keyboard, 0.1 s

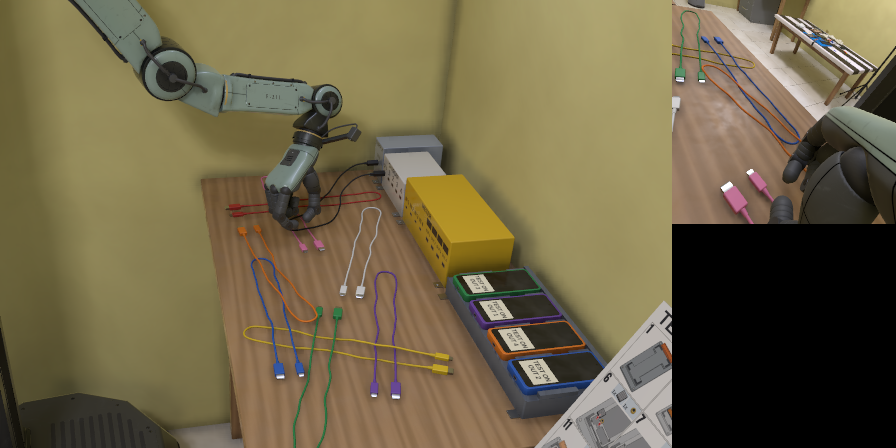R -34 793 1394, 18 97 -14, -70 2 -71, 7, tips 22 38 129, 24 75 131, 8 52 89, -13 49 80. Base. Camera 830, 2 49 87, 100 -5 0

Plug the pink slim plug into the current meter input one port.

> f1
